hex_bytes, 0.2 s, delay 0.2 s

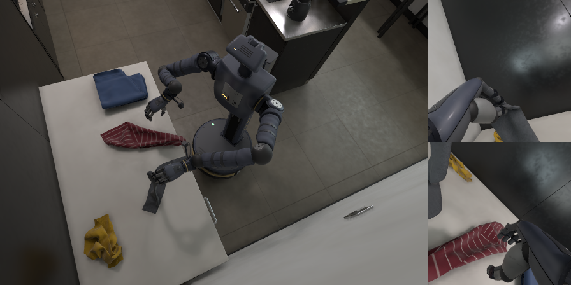R -190 1289 742, -16 99 -7, -82 -17 -55, 61, tips 15 9 124, 21 85 126, 4 85 125, -13 86 122, -28 88 109. L -149 1178 353, -79 58 -23, 44 78 44, 0, tips 17 -41 125, 22 -53 126, 8 -49 125, -13 -47 121, -27 -49 109. Base. Camera 2252, 10 90 42, 99 -11 0

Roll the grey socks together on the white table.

8008008008008008005E58008008008008008008008008008008008008008008008648437C38CA81483BFFF800800800800800800800800800800800800800800800800800800
